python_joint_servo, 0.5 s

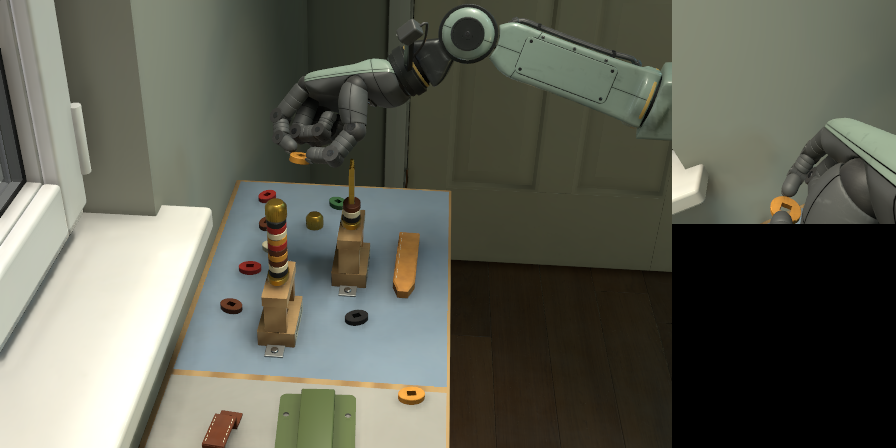R joints -9 -9 115 22 -52 36, 549 196 209, 18 71 -68, 97 -25 0, 9, tips 22 36 129, 24 73 131, 8 54 76, -13 52 67. Torso joints 772. Camera 33 1152 813, 37 -76 -54, -90 -43 0
arm.servo_j([-0.165, -0.165, 2.000, 0.383, -0.905, 0.622])
arm.gripper.move(0.009)
arm.move_thumb(0.022, 0.036, 0.129)
arm.move_index(0.024, 0.073, 0.131)
arm.move_middle(0.008, 0.054, 0.076)
arm.move_ring(-0.013, 0.052, 0.067)
torso.move(0.772)

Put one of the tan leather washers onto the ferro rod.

arm.servo_j([0.135, -0.047, 1.929, 0.739, -1.345, -0.023])
arm.gripper.move(0.000)
arm.move_thumb(0.023, 0.044, 0.126)
arm.move_index(0.025, 0.064, 0.127)
